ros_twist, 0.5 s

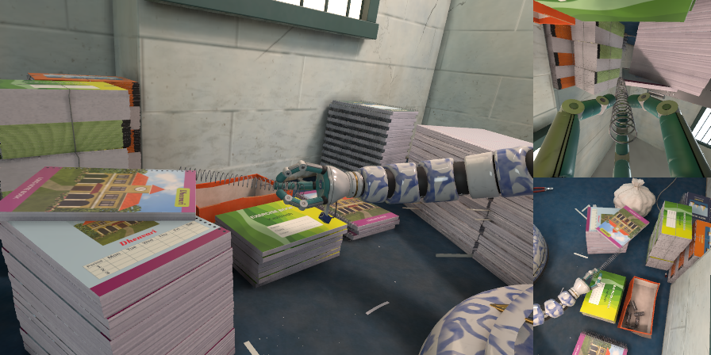R 661 11 220, 46 88 -4, -81 44 37, 19, tips 0 -19 146, 15 9 145, -14 8 145. Camera 140 490 480, 73 -61 -33, -61 -78 9

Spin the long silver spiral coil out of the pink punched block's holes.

twist: {linear: {x: 0.000, y: -0.003, z: 0.035}, angular: {x: -0.13, y: -0.40, z: 0.02}}
gripper: {position: 0.004}
thumb: {thumb_x: 0.000, thumb_y: 0.000, thumb_z: 0.000}
index: {index_x: 0.002, index_y: 0.001, index_z: 0.001}
middle: {middle_x: 0.000, middle_y: 0.000, middle_z: 0.000}
